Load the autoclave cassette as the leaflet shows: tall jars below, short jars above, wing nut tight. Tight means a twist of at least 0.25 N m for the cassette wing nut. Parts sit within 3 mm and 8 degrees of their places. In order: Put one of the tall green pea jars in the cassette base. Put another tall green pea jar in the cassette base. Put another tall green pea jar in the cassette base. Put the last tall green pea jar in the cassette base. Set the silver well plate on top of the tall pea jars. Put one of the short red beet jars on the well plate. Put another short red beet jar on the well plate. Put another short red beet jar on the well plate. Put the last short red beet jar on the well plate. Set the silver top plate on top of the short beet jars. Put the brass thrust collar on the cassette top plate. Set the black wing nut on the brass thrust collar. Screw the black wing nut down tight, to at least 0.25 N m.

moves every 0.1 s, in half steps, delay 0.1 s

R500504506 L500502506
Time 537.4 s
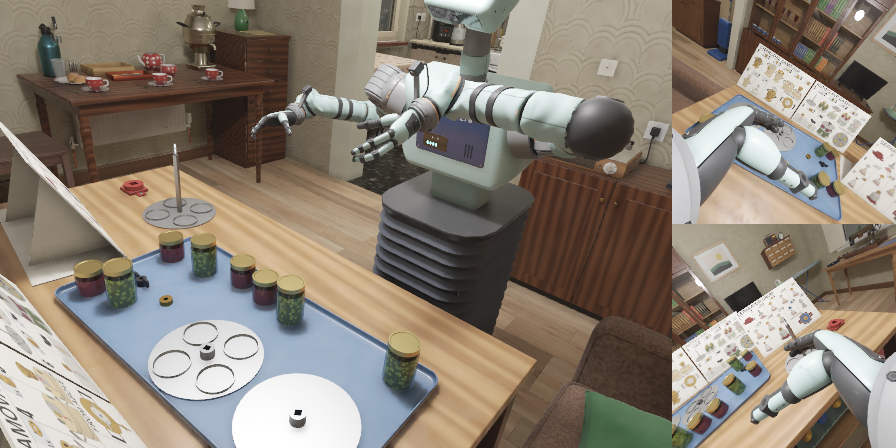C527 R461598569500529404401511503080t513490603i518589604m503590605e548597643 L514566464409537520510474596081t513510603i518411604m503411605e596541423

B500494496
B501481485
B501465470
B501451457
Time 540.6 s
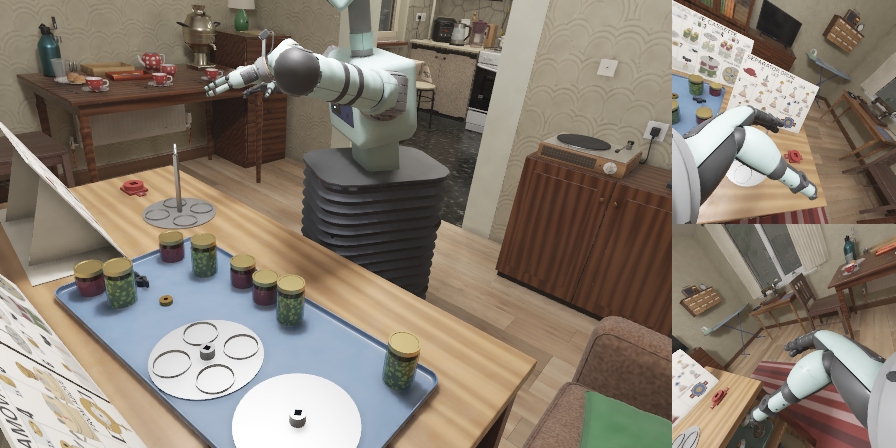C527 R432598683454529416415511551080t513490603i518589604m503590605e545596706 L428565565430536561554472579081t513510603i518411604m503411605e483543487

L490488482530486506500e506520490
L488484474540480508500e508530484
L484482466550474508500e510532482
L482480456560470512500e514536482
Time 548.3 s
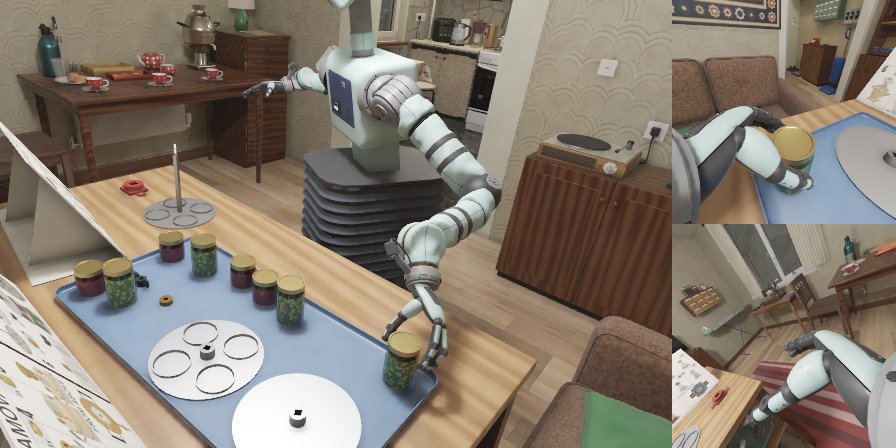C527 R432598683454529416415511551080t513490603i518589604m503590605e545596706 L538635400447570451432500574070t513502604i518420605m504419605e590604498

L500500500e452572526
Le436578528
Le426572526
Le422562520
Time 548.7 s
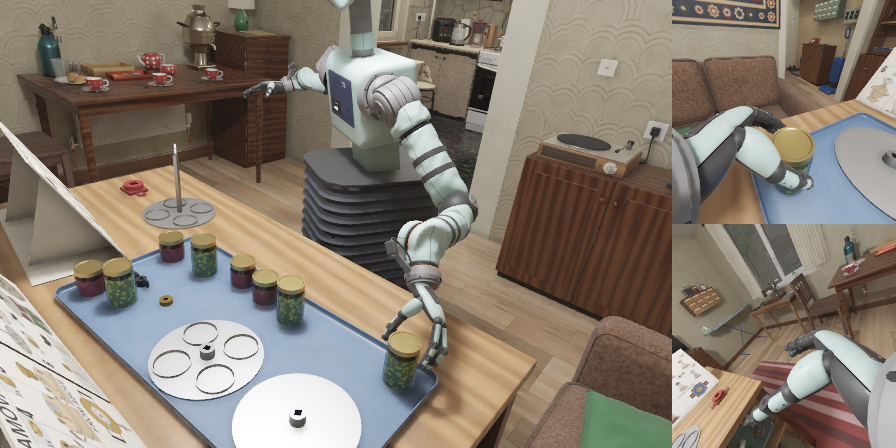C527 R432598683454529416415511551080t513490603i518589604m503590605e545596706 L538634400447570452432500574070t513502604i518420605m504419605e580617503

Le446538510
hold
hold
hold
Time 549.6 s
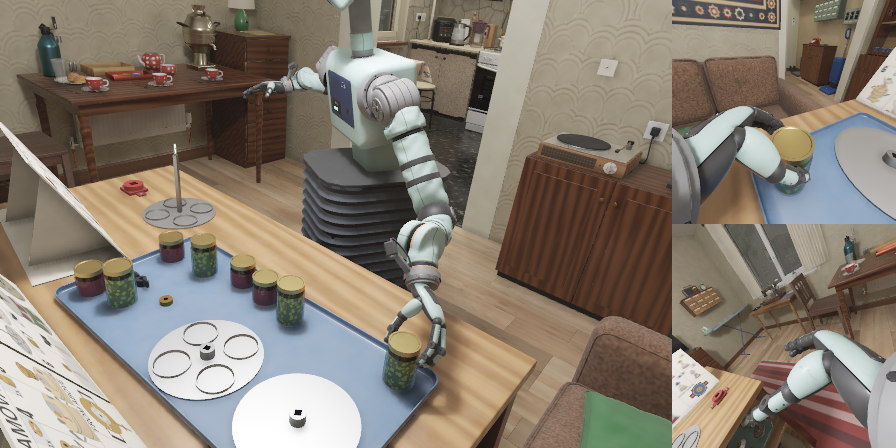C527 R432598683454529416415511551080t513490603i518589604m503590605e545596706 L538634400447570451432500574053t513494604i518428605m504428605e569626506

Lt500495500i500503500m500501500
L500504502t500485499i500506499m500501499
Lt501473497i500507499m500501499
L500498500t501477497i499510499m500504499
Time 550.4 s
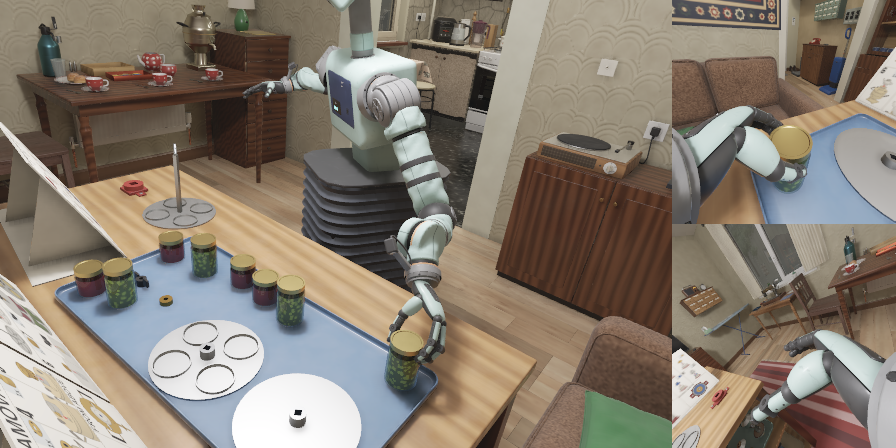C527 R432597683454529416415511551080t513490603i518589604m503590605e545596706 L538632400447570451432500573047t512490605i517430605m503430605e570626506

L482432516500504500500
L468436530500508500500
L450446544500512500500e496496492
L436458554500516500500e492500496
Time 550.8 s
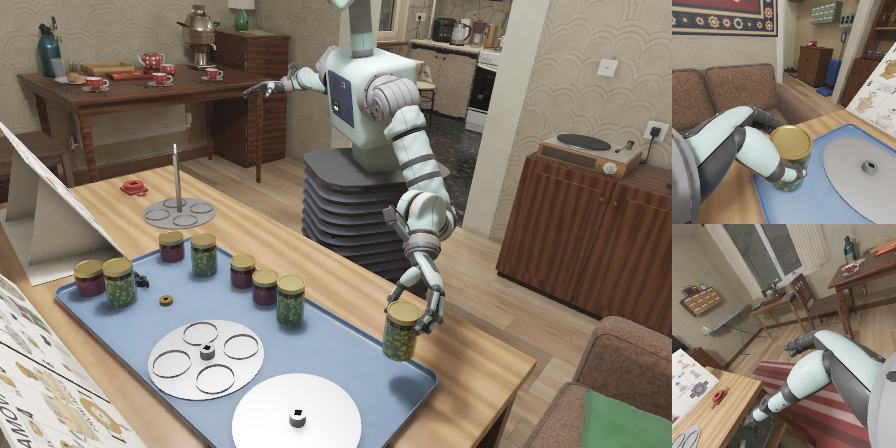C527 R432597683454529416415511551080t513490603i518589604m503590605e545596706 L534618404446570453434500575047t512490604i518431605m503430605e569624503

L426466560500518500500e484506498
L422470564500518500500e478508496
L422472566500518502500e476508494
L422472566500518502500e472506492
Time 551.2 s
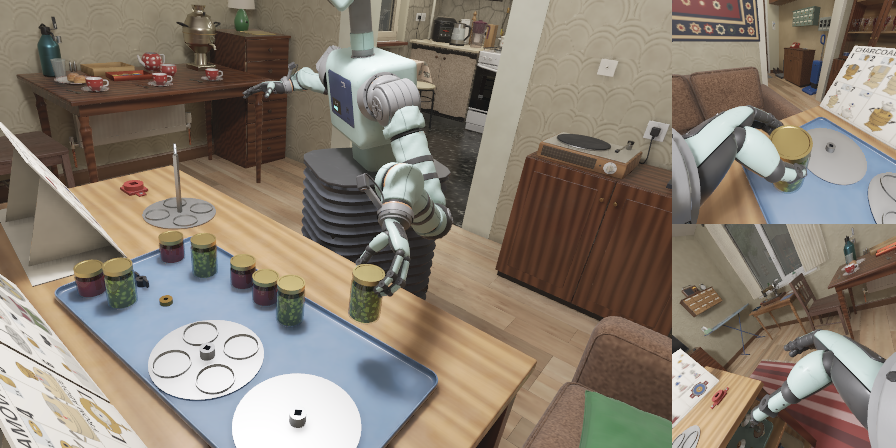C527 R432598683454529416415511551080t513490603i518589604m503590605e545596706 L519610416441570459444500583047t512490604i518431605m503430605e566626503

L422472566502520500500
L422472566502520500500
L420472566500518500500
L420472566500518500500
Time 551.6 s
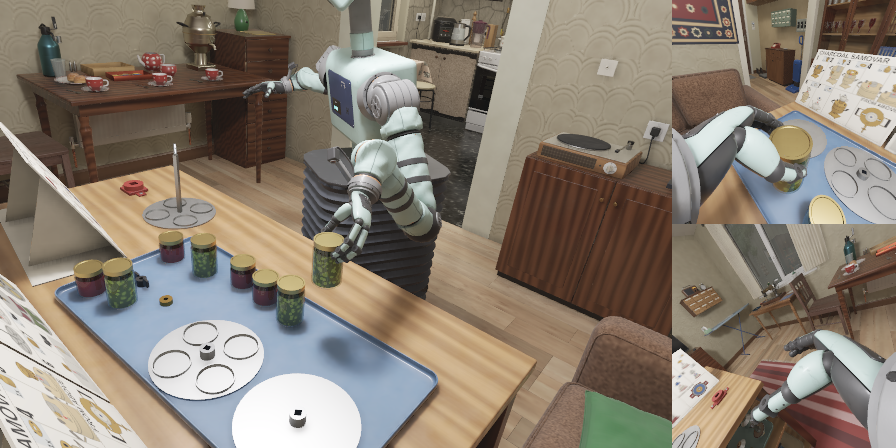C527 R432598683454529416415511551080t513490603i518589604m503590605e545596706 L502604431436570468455500589047t512490604i518431605m503430605e559628501

L420472566502520500500e442498478
L422472566502520502500e438496478
L422472566500520502500
L422472566500520500500
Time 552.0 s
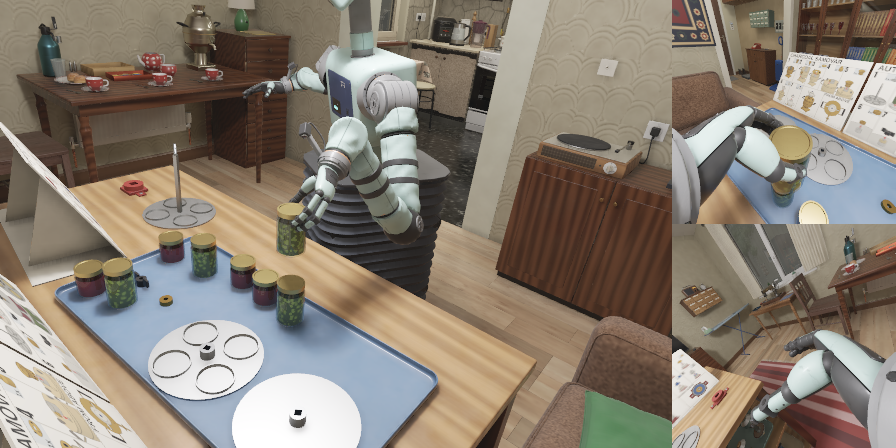C527 R432598683454529416415511551080t513490603i518589604m503590605e545596706 L482597447431569478469500595047t512490604i518431605m503430605e543628497

L422470566500518500500
L422472564500518500500
L422472564502520500500e404486502
L424472564502518502500t504479496e402484510
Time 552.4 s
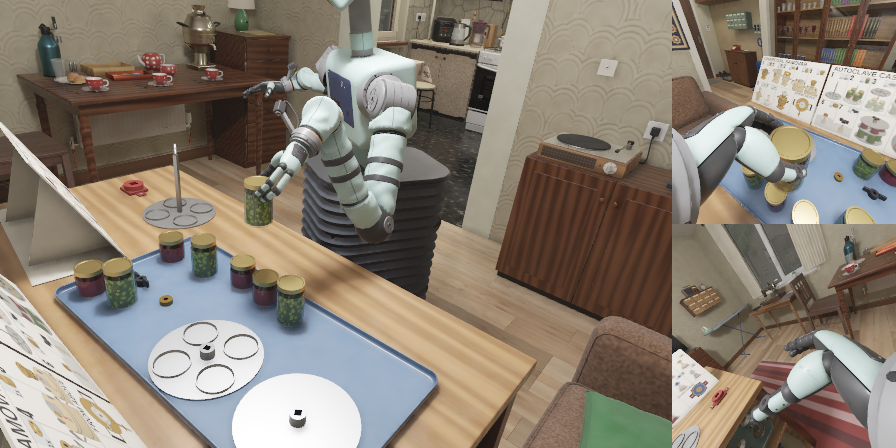C527 R432598683454529416415511551080t513490603i518589604m503590605e545596706 L466591460430570486480500598047t512490604i518431605m503430605e528627497

L424470564500518502500e402482520
L424472564500518500500e404480526
L424472566500518500500e410476528
L424472564500518502500e418474528
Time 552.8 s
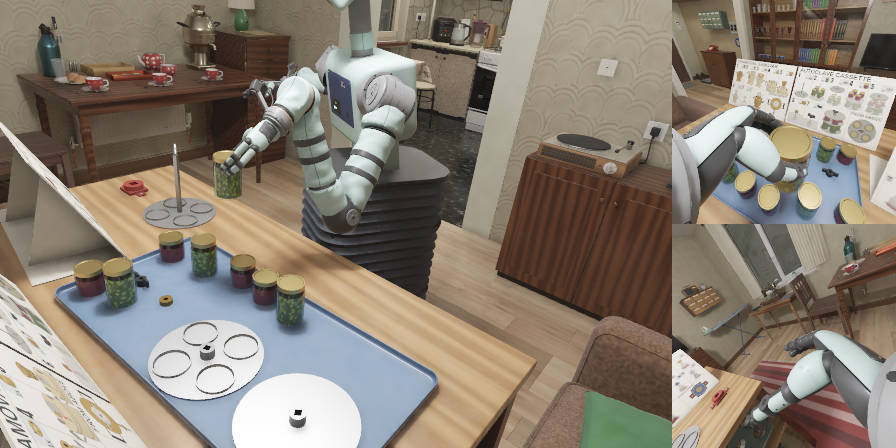C527 R432598683454529416415511551080t513490603i518589604m503590605e545596706 L449584474428570496494500600047t514490604i518431605m503430605e509624500

L424470564500520502500e426470526
L426472564500520500500e432466522
L426472564502518500500e438462518
L430472564502518502500t501479496
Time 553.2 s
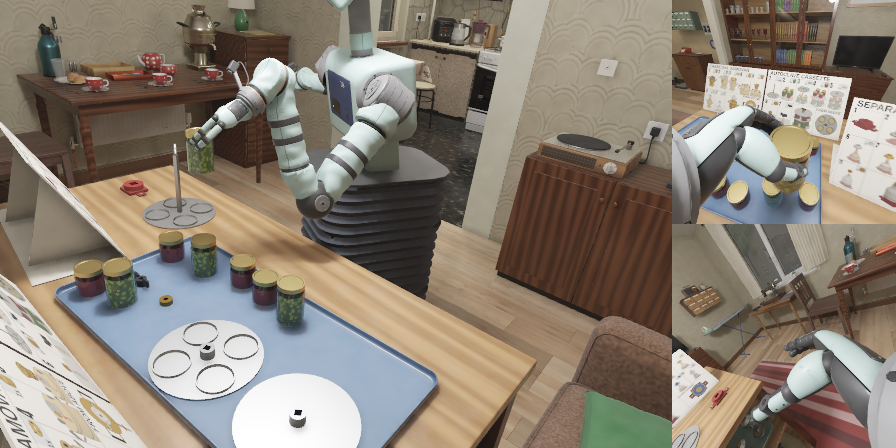C527 R432598683454529416415511551080t513490603i518589604m503590605e545596706 L432578489429570505508500600047t514490604i518431605m503430605e493617506

L438476570500518502500
L450482576500518502500
L466486586500518502500
L482492592500518502500
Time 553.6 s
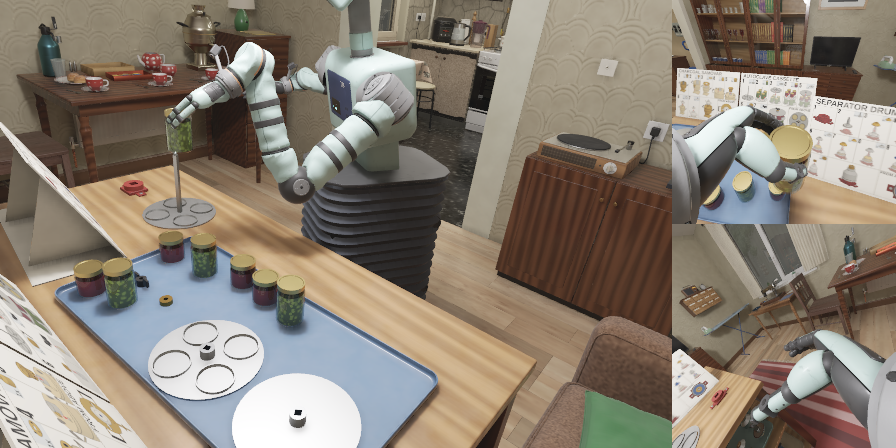C527 R432598683454529416415511551080t513490603i518589604m503590605e545596706 L417573505430570515521500598047t513490604i518431605m503430605e483611511

L494498598502520502500
L500500602502520500500
L500500604500518500500
L500502600500518500500e488498558
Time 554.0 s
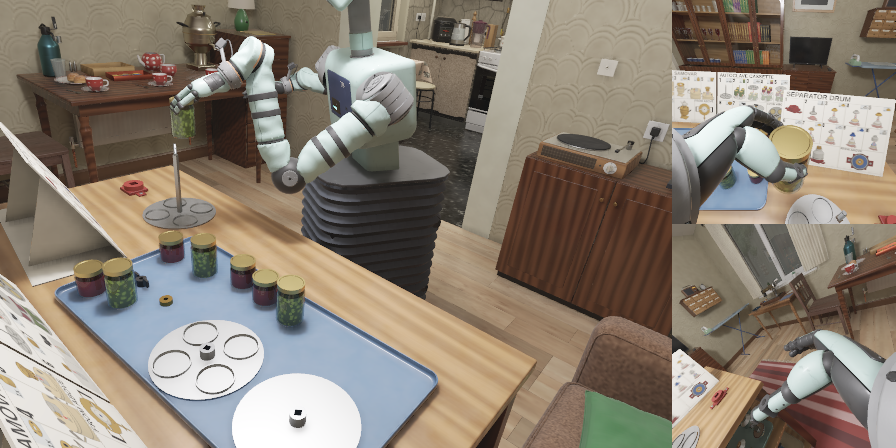C527 R432598683454529416415511551080t513490603i518589604m503590605e545596706 L414572527433569525535500594047t513490604i518431605m503430605e478612526

L500512592502516500500e494498532
L500526576502514500500e504508516
L502548552500510500500e516520494
L502570532500508500500
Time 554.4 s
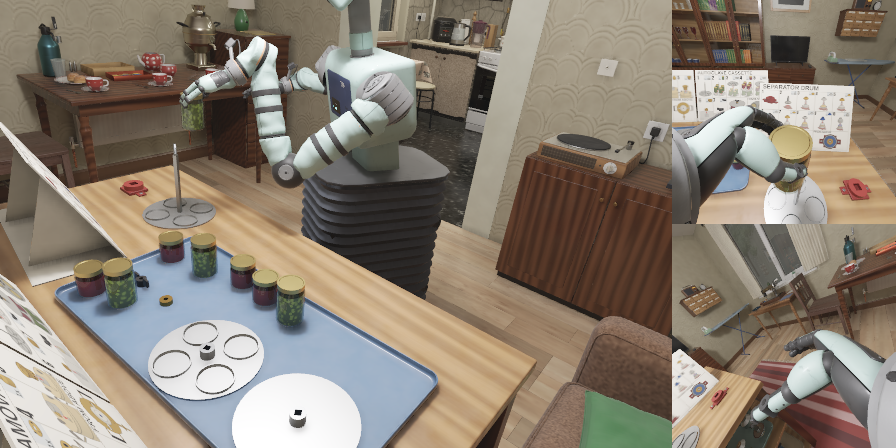C527 R432598683454529416415511551080t513490603i518589604m503590605e545596706 L414574548436569533545500589047t513490604i518431605m503430605e478613534

L502590514
L502602502e550528430
L502608496e552522428
L504608496e550518438
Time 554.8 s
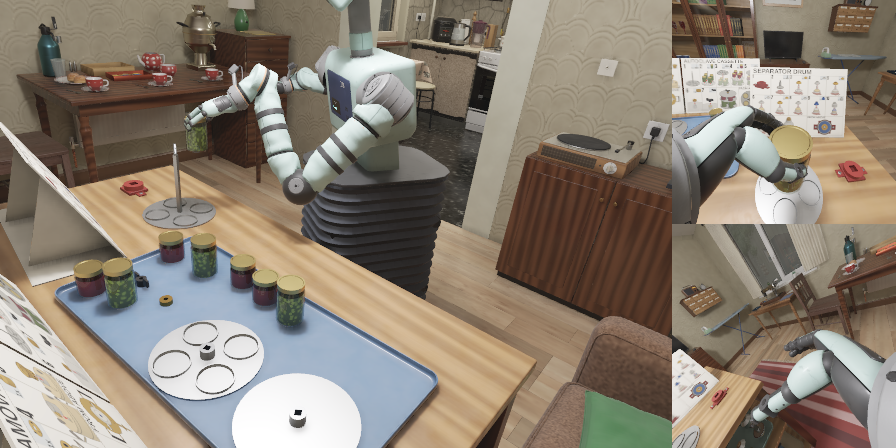C527 R432598683454529416415511551080t513490603i518589604m503590605e545596706 L414593553437569534548500588047t513490604i518431605m503430605e487619522

L504608496e546516450
L502604496e542512460
L502592496e540516480
L504576496e536520498
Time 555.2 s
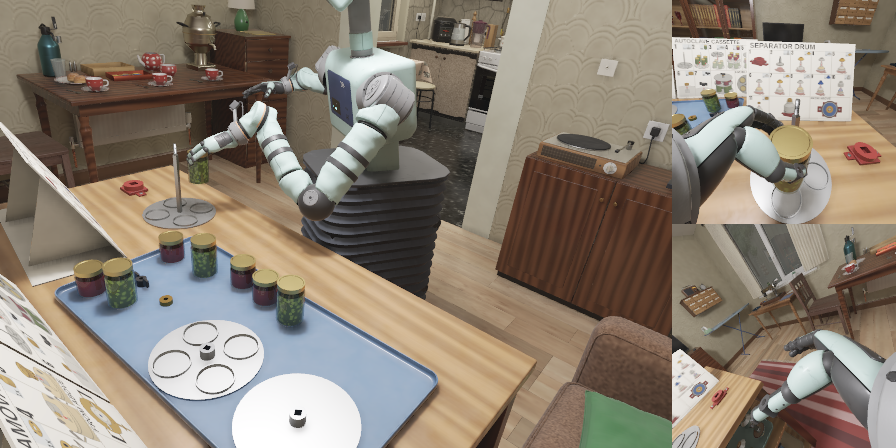C527 R432598683454529416415511551080t513490603i518589604m503590605e545596706 L414616553437569535548500588047t513490604i518431605m503430605e497623511

L504554496e524516500
L502532496
L502514496
L504504498
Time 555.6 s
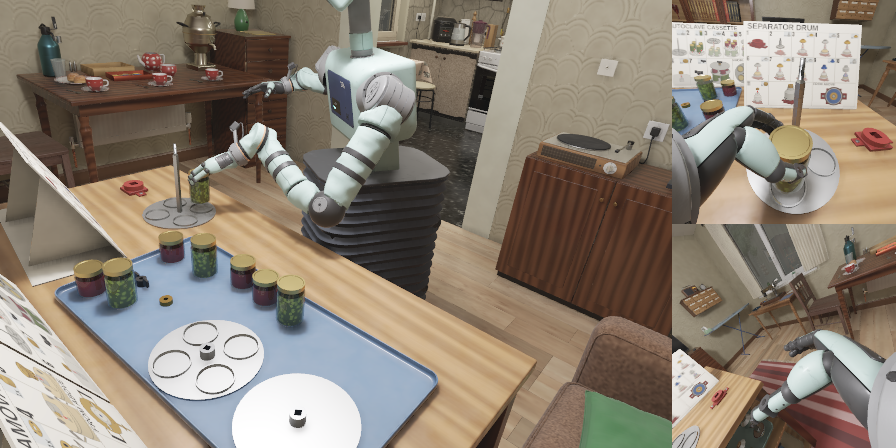C527 R432598683454529416415511551080t513490603i518589604m503590605e545596706 L414628553437569535548500588047t513490604i518431605m503430605e503626510

hold
hold
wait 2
L504500498
L504500496
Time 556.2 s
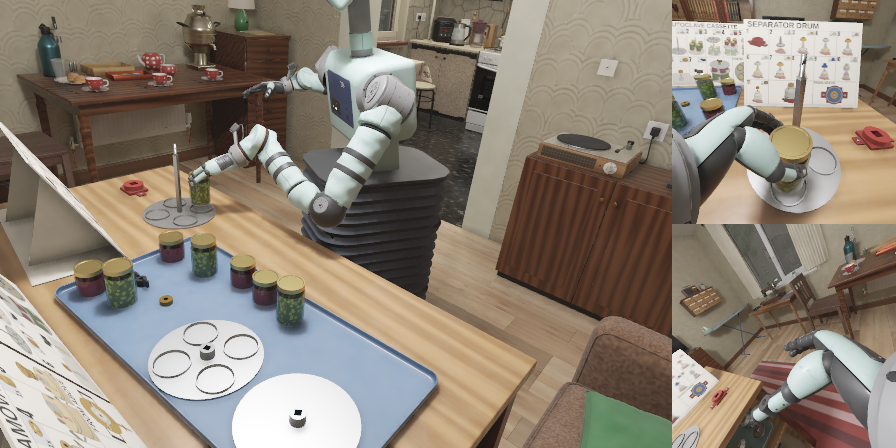C527 R432598683454529416415511551080t513490603i518589604m503590605e545596706 L414629553437569535548500588047t513490604i518431605m503430605e503626510

hold
hold
L502506502
L502514506
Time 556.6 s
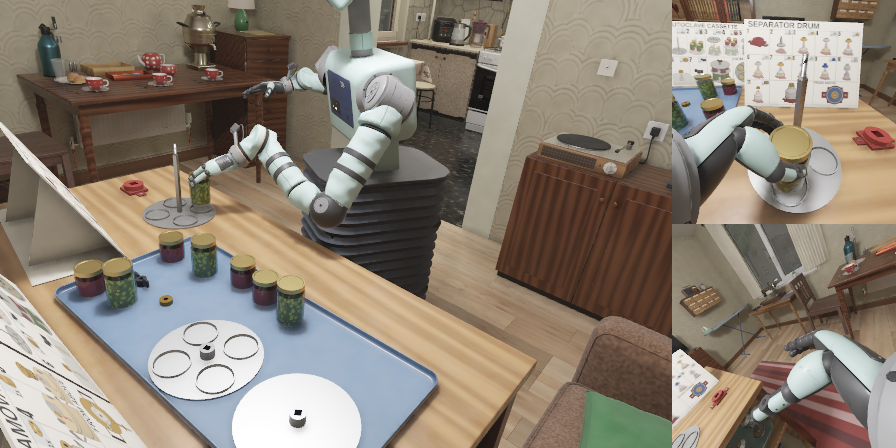C527 R432598683454529416415511551080t513490603i518589604m503590605e545596706 L414629552437569535548500588047t513490604i518431605m503430605e503626509

L502520506502500502500
L502520504
L504518500
L504514500
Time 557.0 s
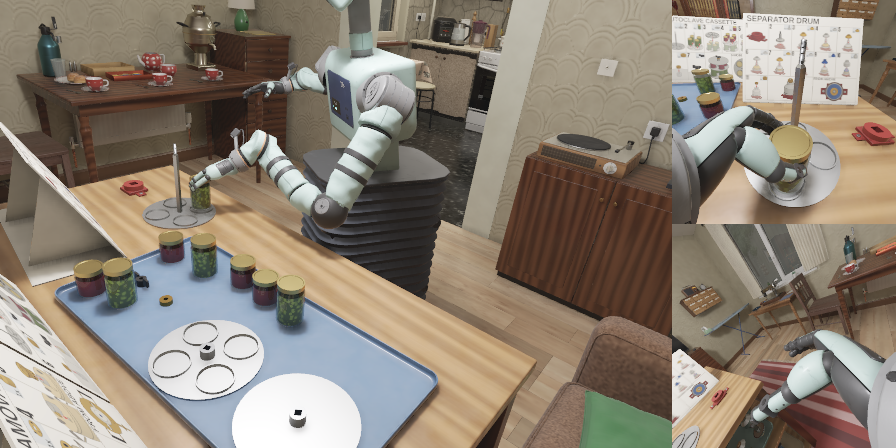C527 R432598683454529416415511551080t513490603i518589604m503590605e545596706 L414633554437569535548499588047t513490604i518431605m503430605e504627510

hold
L502502498
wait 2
L502502500t501484498i500511499m501506499
Lt500495500i500504500m500502500
Lt500501500i500499500m500499500
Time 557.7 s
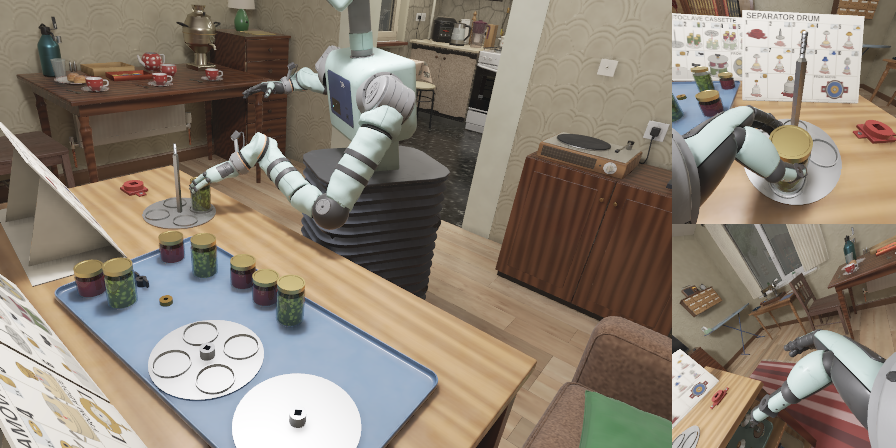C527 R432598683454529416415511551080t513490603i518589604m503590605e545596706 L414634554437569535548499588047t513490604i518431605m504430605e505627510

Lt500501500
Lt500501500i500498500m500498500
Lt500502500i500498500m500498500
Lt500506500i500494500m500494500
Lt500511500i500490500m500490500
Lt500509500i500493500m500493500
Lt500505500i500496500m500496500
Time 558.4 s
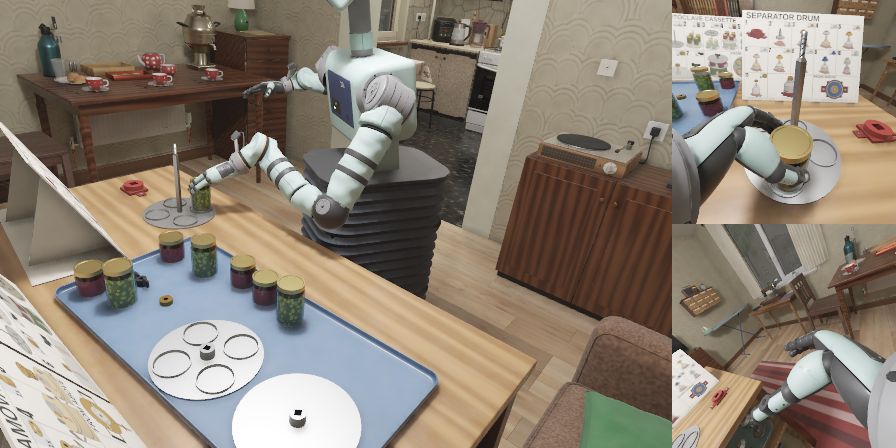C527 R432598683454529416415511551080t513490603i518589604m503590605e545596706 L414634554437569535548499588061t513497605i518423606m503423605e505627510

hold
hold
L506486496e494496496
L510468494e494494498
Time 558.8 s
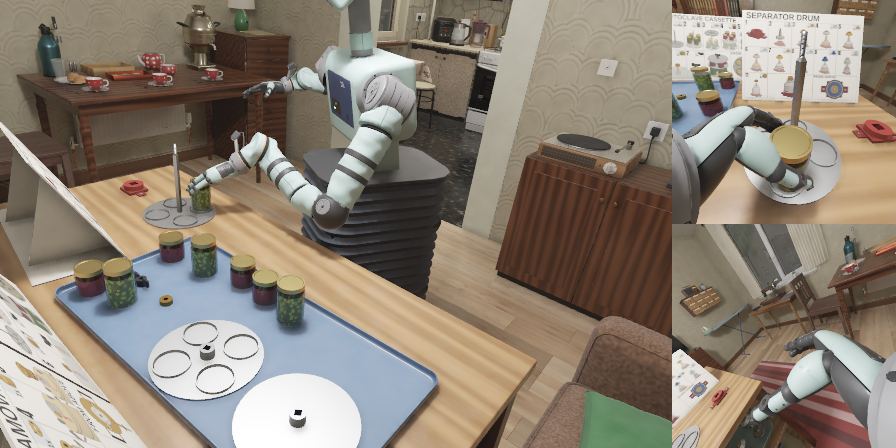C527 R432598683454529416415511551080t513490603i518589604m503590605e545596706 L414634554437569535548499588070t512502605i518419606m503420605e505627510

L514452490e494496504
L518442486498500498500e492498506
L524446472496500496500e496500500
L530456456496500494500e506500492
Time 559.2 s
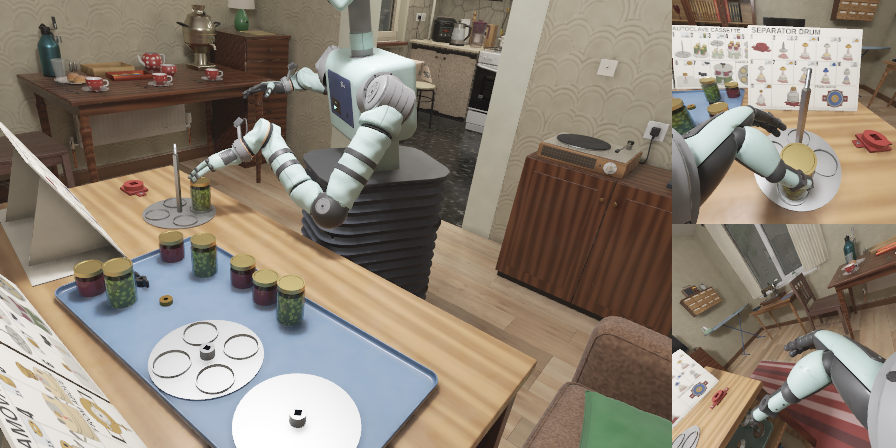C527 R432598683454529416415511551080t513490603i518589604m503590605e545596706 L417623551437570535548500588070t513502605i518419606m503420605e504627510

L538474438494500490500e520498478
L546490424492500486500e534496466
L552498416492500484500e542494460
L554502412492500484500e548492456
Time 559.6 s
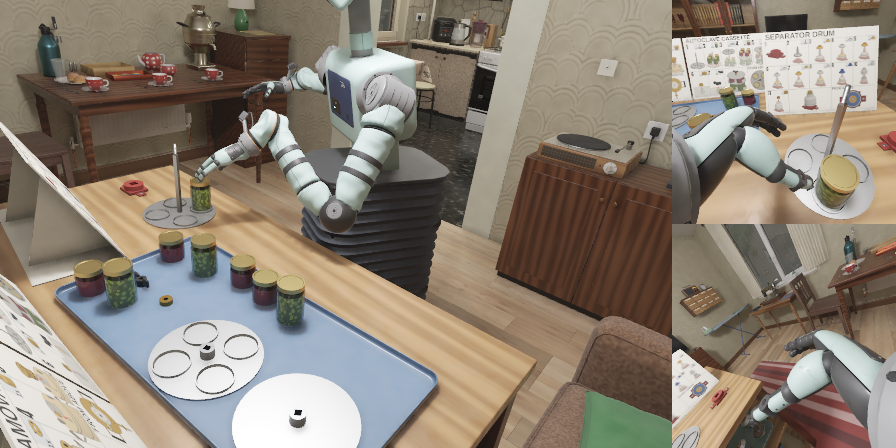C527 R432598683454529416415511551080t513490603i518589604m503590605e545596706 L428618534445577531549499587070t513502605i518419606m503420605e512626502

L554506412490498484500e550488454
L552506412490498484500e552482452
L552506412490500484500e556476450
L554506412490500484500e558472452
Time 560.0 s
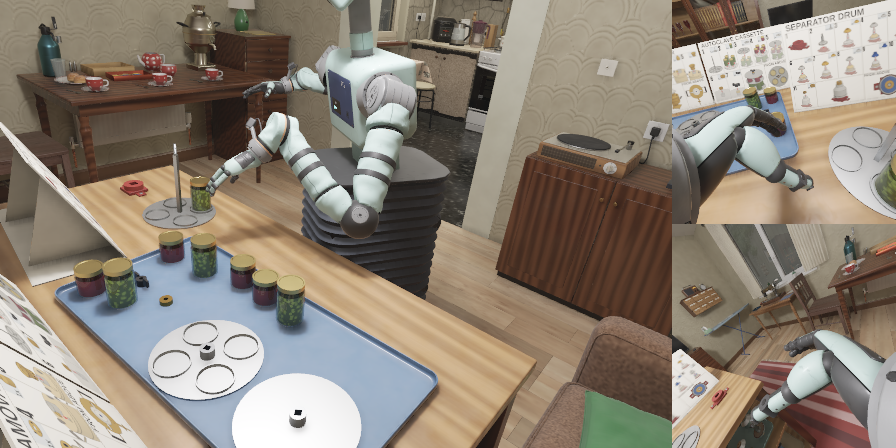C527 R432598683454529416415511551080t513490603i518589604m503590605e545596706 L439618515454585525549500587070t513502605i518419606m503420605e525622491

L554506412492500484500e560466454
L554504412492500484500
L554504412490498484500
L552504414490498484500
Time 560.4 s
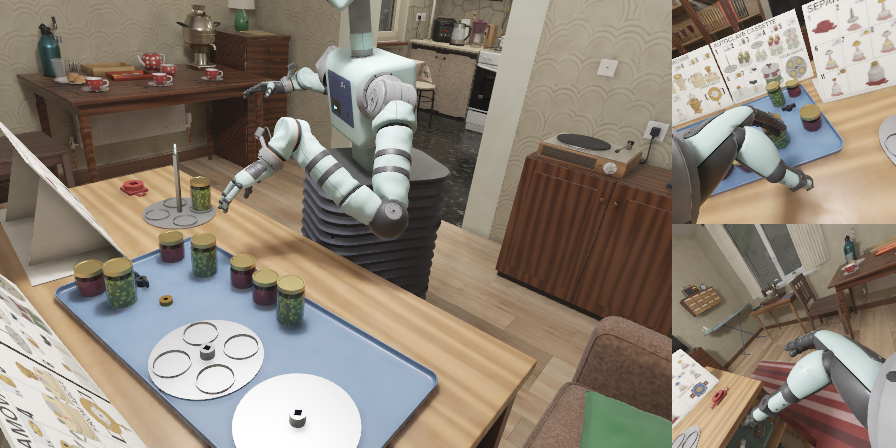C527 R432598683454529416415511551080t513490603i518589604m503590605e545596706 L450619498464591521549500587070t513502605i518419606m503420605e536617484

L552506414490500484500
L552506414490500484500
L554504414490500484500
L554504414490498484500e550468492
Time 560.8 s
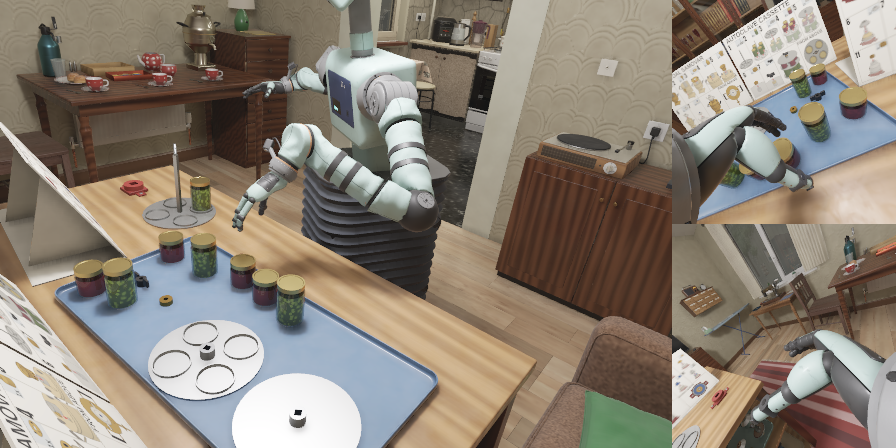C527 R432598683454529416415511551080t513490603i518589604m503590605e545596706 L461620478475596514549500587070t513502605i518419606m503420605e551608479

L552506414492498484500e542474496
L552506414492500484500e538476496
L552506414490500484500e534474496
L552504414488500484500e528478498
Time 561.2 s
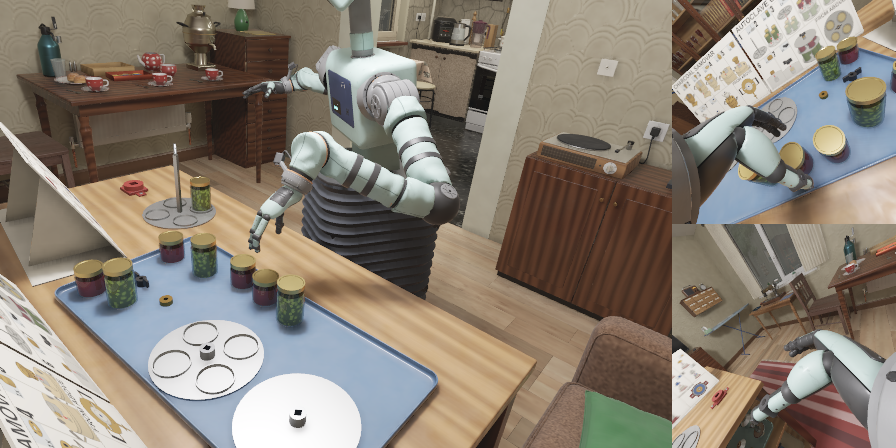C527 R432598683454529416415511551080t513490603i518589604m503590605e545596706 L473621459486599509549499587070t513502605i518419606m503420605e561603478

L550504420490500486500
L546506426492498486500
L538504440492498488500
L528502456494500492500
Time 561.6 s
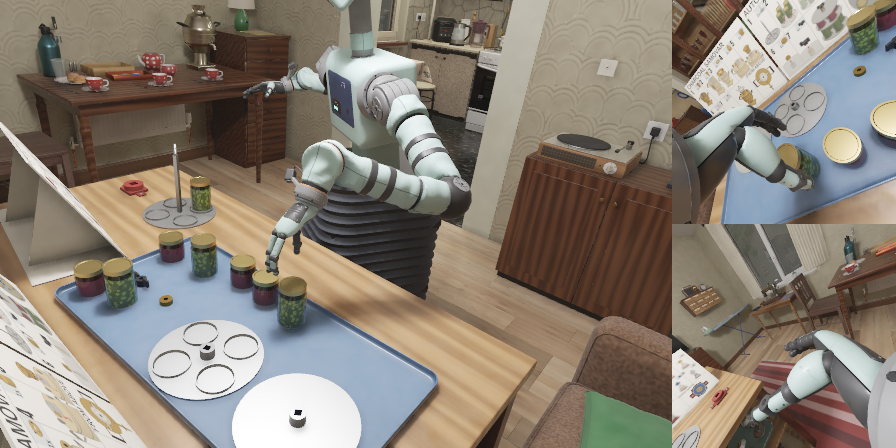C527 R432598683454529416415511551080t513490603i518589604m503590605e545596706 L484621442497600502548499587070t513502605i518419606m503420605e566599478

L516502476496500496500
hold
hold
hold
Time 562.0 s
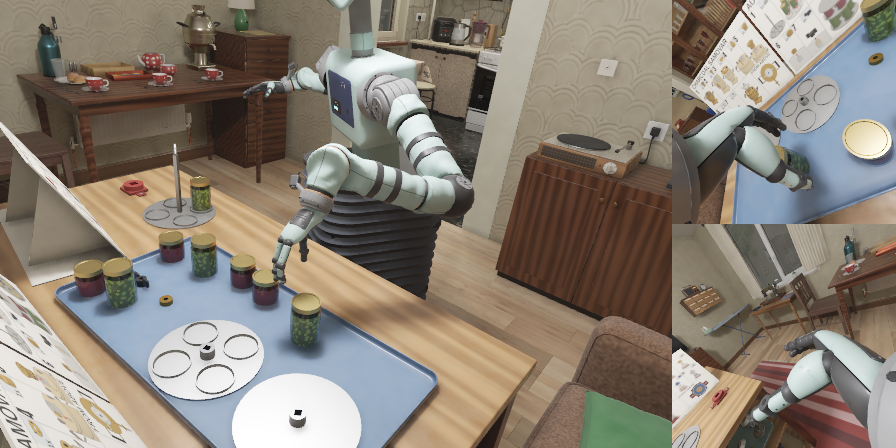C527 R432598683454529416415511551080t513490603i518589604m503590605e545596706 L487621437500600500549500587070t513502605i518419606m503420605e568598478

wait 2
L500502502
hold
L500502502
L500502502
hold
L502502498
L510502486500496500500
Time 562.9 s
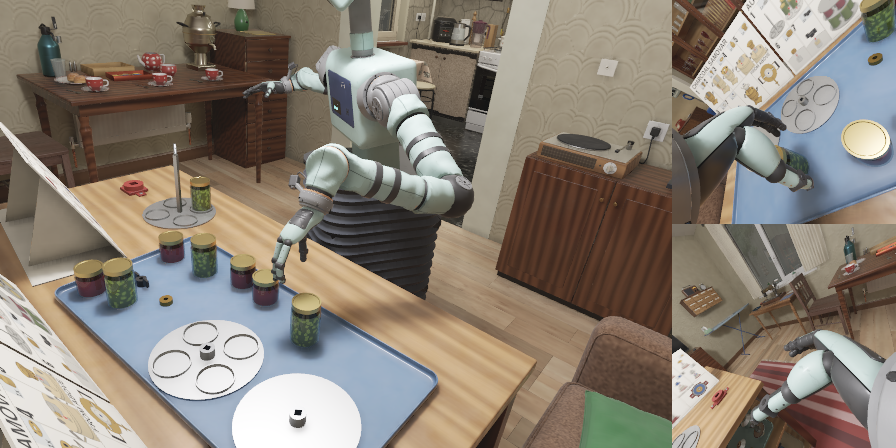C527 R432598683454529416415511551080t513490603i518589604m503590605e545596706 L487622437500600500548500587070t513502605i518419606m503420605e567598478

L520504470500492500500
L526504458500490498500
L530504452498490498500
L528504454498490500500
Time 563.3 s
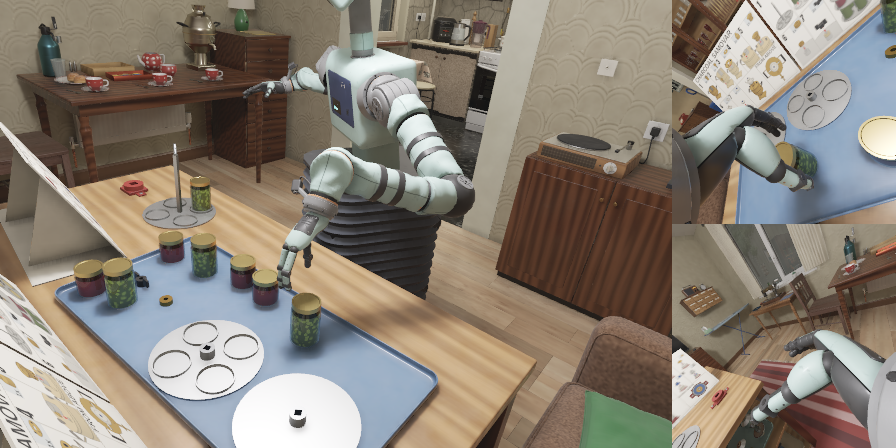C527 R432598683454529416415511551080t513490603i518589604m503590605e545596706 L490622431500600501544499590070t513502605i518419606m503420605e568598478

L522504464500492500500
L514502480
L504502494498498500500
hold
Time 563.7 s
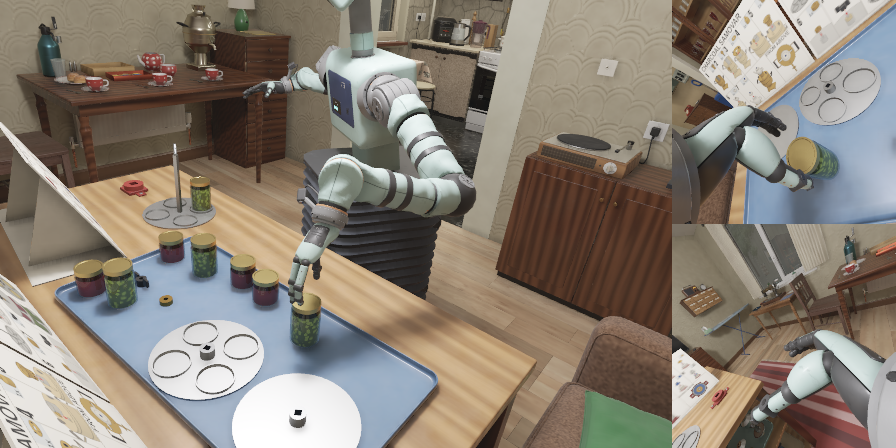C527 R432598683454529416415511551080t513490603i518589604m503590605e545596706 L495623423500600501539499592070t513502605i518419606m503420605e568597478

L500500502
hold
hold
L502520500e498512506
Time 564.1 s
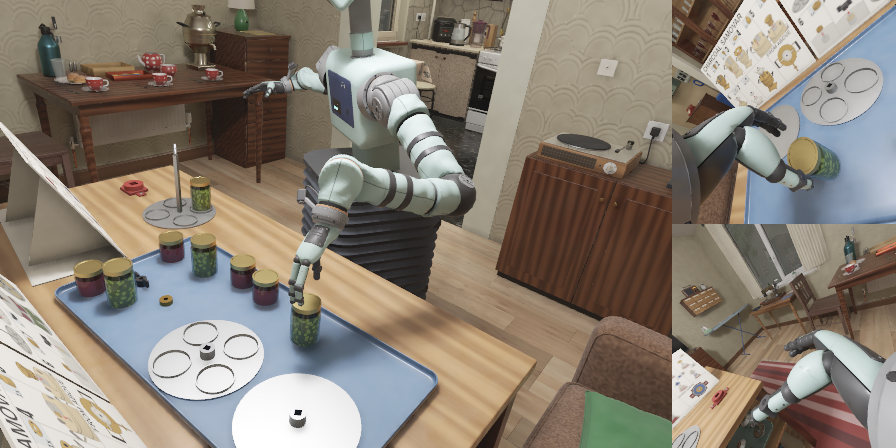C527 R432598683454529416415511551080t513490603i518589604m503590605e545596706 L495622423500600500539500592070t513502605i518419606m503420605e568597478

L502538500
L500546502
L500548502500500502500
L502540500
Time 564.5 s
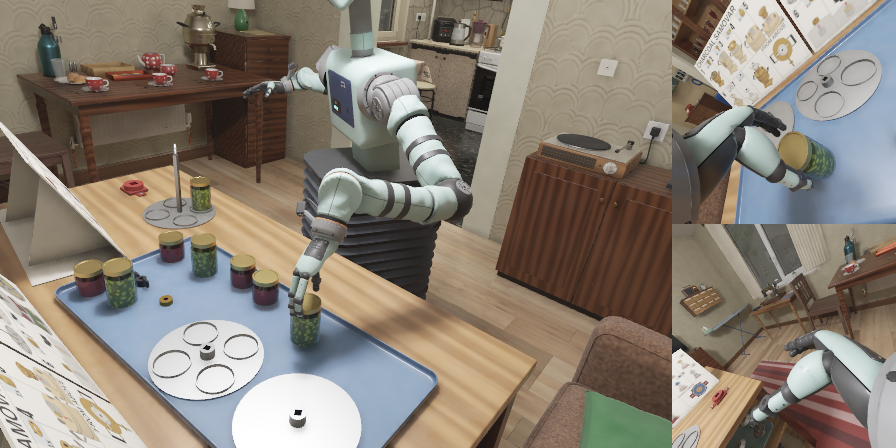C527 R432598683454529416415511551080t513490603i518589604m503590605e545596706 L495630423500600500539500592070t513502605i518419606m503420605e568601480

L502526500
L500512502
L500504502
hold
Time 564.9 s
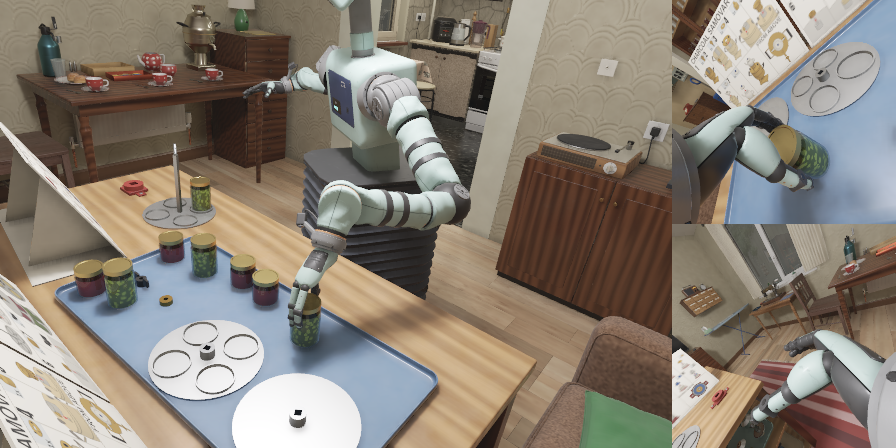C527 R432598683454529416415511551080t513490603i518589604m503590605e545596706 L495635423500600500539500592070t513502605i518419606m503420605e568604482

hold
Lt500495500i500505500m500505500
Lt500489500i500510500m500511500
Lt500488500i500511500m500512500
Lt500489500i500511500m500512500
Lt500489500i500511500m500505500
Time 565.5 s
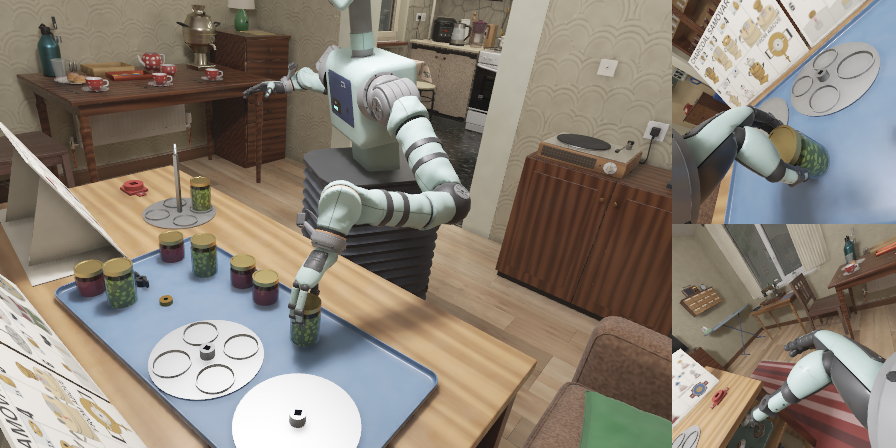C527 R432598683454529416415511551080t513490603i518589604m503590605e545596706 L495635423500600500539500592051t513493605i518429606m503430605e568604482

Lt500497500i500501500m500501500
Lt501489499i500504499m500502499
Lt501481498i499509499m500505499
L500498502t501479497i499512499m500507499
L500488500t501478496i499514498m500509498
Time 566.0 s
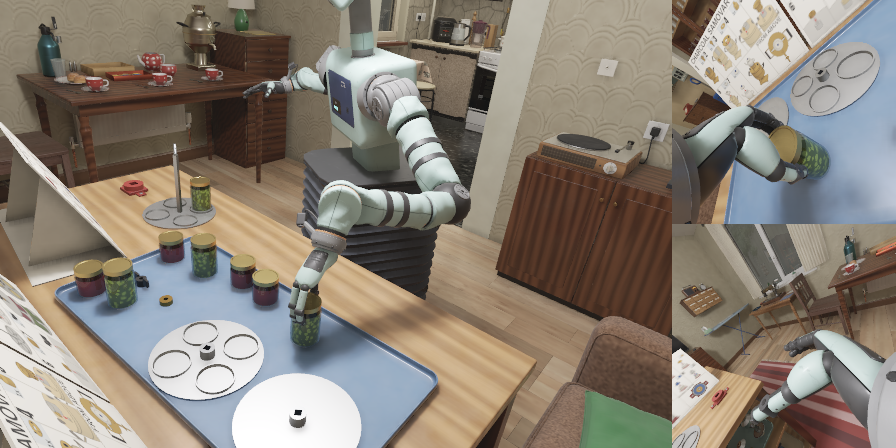C527 R432598683454529416415511551080t513490603i518589604m503590605e545596706 L495635423500600500539500592047t513491605i518431605m503431605e568604482

L500472500m500510498
L500452502
L496438512500502500500i500514498
L486432524500504500500
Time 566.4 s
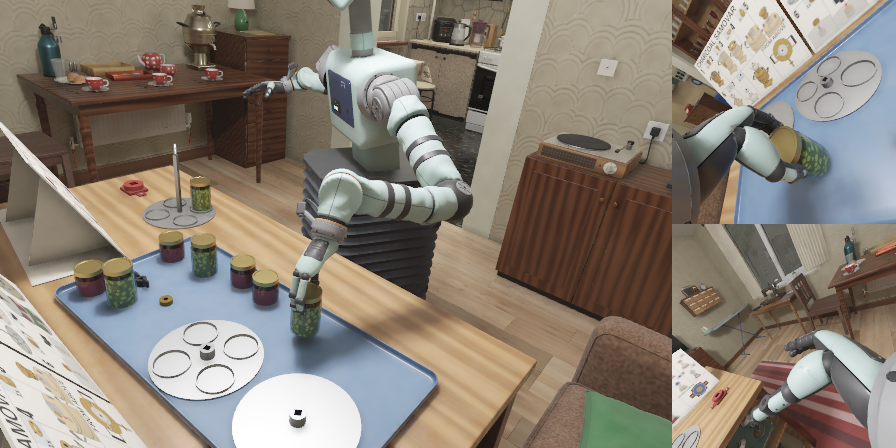C527 R432597683454529416415511551080t513490603i518589604m503590605e545596706 L495627423500600500539500592047t513490605i517431605m503431605e568601480

L472438538500506500500
L458450556500508500500
L450460570500510500500
L444468578502512500500e472474478
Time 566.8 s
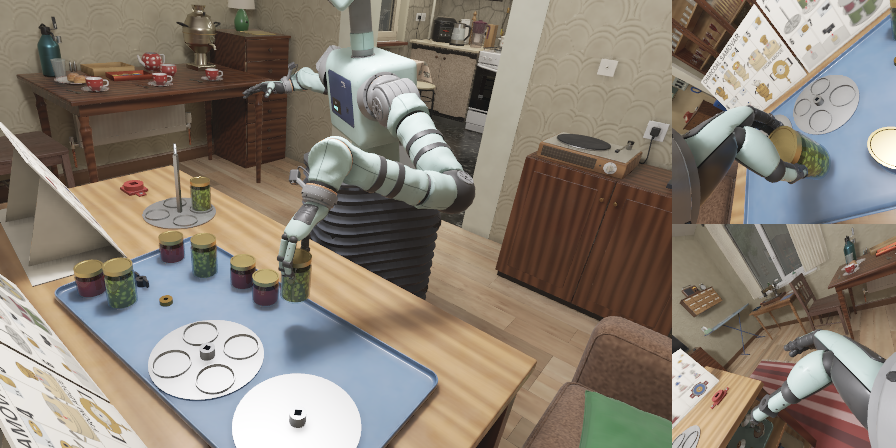C527 R432598683454529416415511551080t513490603i518589604m503590605e545596706 L488615433500600499544501590047t513490605i518431605m503431605e567595476

L440472582502514500500
L438472582500512500500
L440472582500512500500
L440472582502514500500e446460474
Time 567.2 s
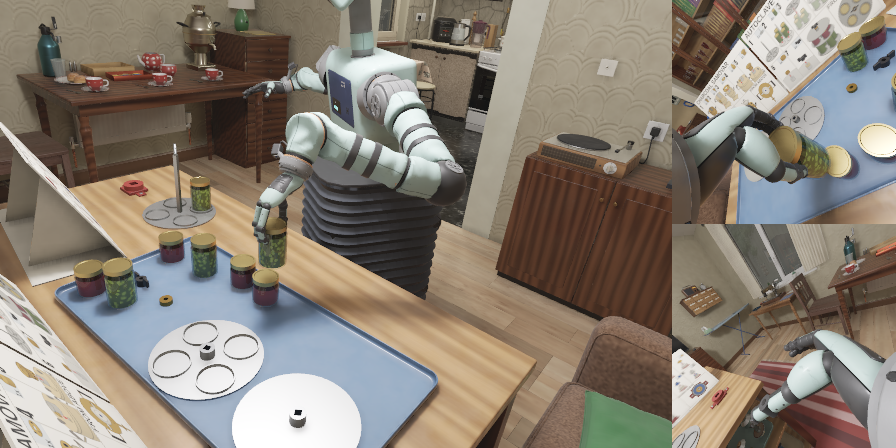C527 R432598683454529416415511551080t513490603i518589604m503590605e545596706 L474609450500600499552501586047t513490605i518431605m503431605e560588471

L440472584502514502500
L440472584502512502500
L440472582502512502500e422468484
L440472582502514502500e412482492
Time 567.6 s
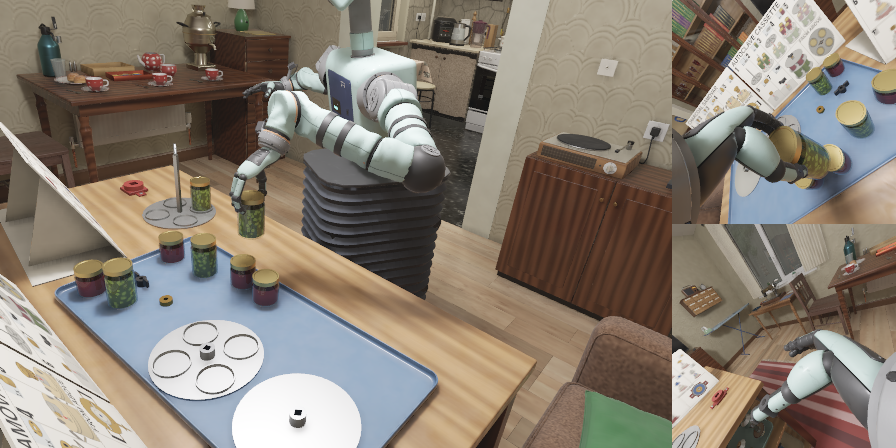C527 R432598683454529416415511551080t513490603i518589604m503590605e545596706 L461603468500600500560500580047t513490605i518431605m503431605e546580466

L440472584502514500500t500479496e404488498
L440470584500514500500
L440472584500514502500
L440472584502514502500
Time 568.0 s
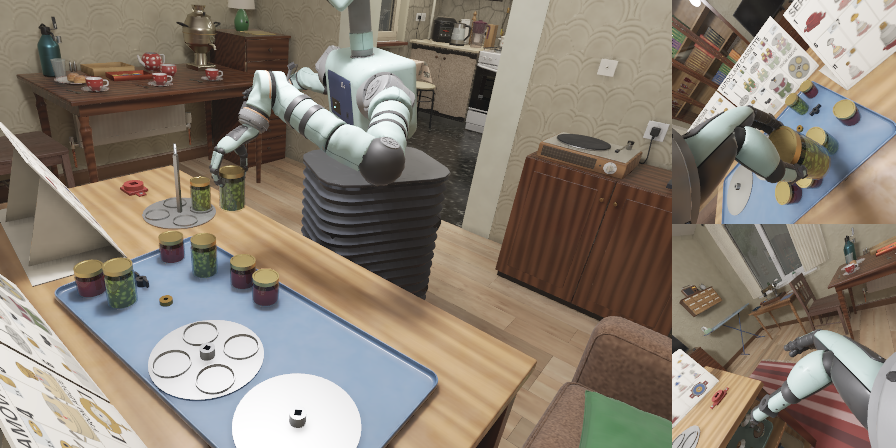C527 R432598683454529416415511551080t513490603i518589604m503590605e545596706 L448597486501600499567500574047t512491604i518432605m503431605e527577465

L440472584502512502500e402486524
L440472582502512502500e402486532
L442472582502514502500e408480536
L442472582500514502500e412476542
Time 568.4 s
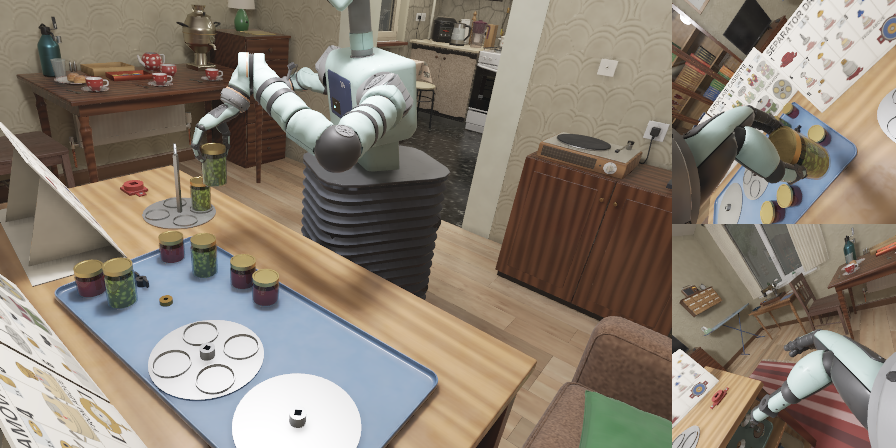C527 R432598683454529416415511551080t513490603i518589604m503590605e545596706 L434591504500600500574500567047t512491604i518432605m503431605e505574470

L442472582500512502500
L442472582502512502500e424462550
L442472582502514502500
L442472582500514502500
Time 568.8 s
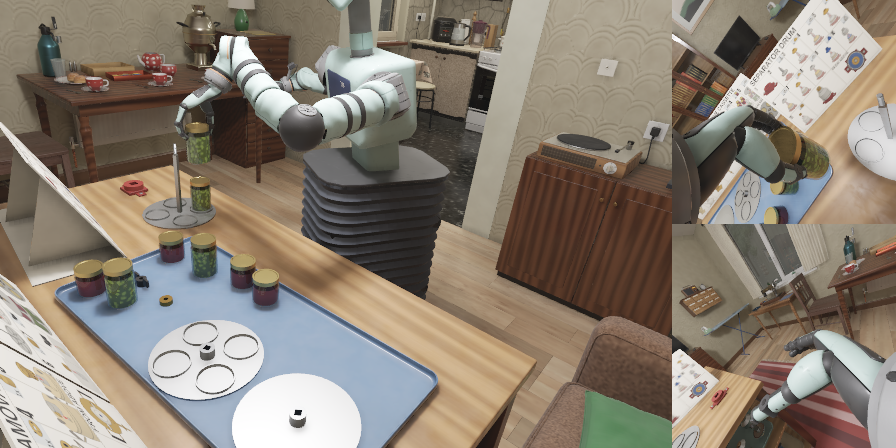C527 R432598683454529416415511551080t513490603i518589604m503590605e545596706 L421585522500600500580500560047t512491604i518432605m503431605e487568480

L442472580500514502500
L442472580502512502500e438488574
L442474582502512502500e442492580
L442474580502514502500e448490584
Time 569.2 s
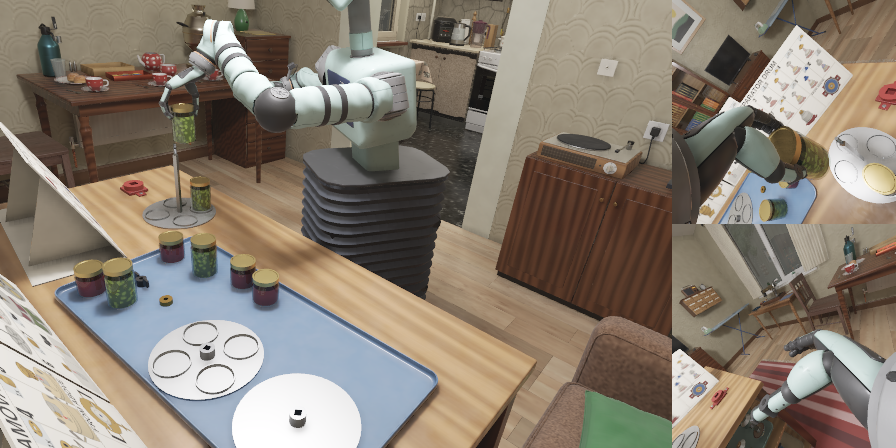C527 R432598683454529416415511551080t513490603i518589604m503590605e545596706 L407579540501600500585500552047t512491604i518432605m503431605e472564495

L446480576502512502500e458492582
L454492568500510502500e466498578
L464516552500510504500e478512558
L474544536
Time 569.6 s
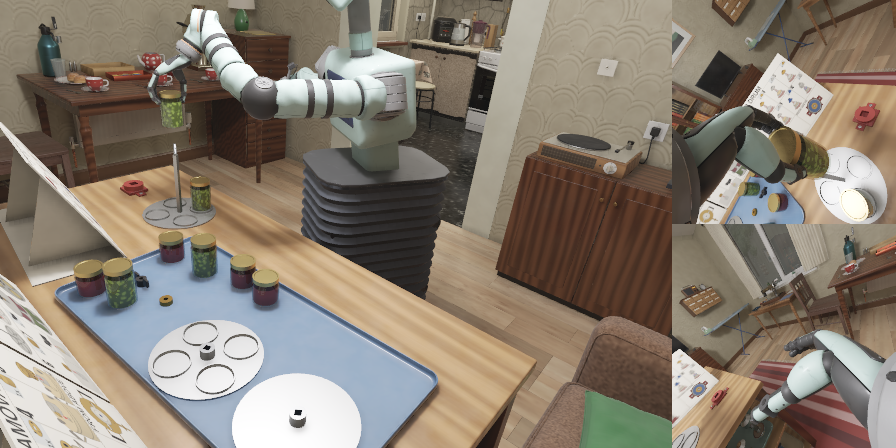C527 R432598683454529416415511551080t513490603i518589604m503590605e545596706 L396576556501600500590499545047t512491604i518432605m503431605e463563513

L486570518502504502500
L496592504e506562504
L500602500e512570500
L502604498
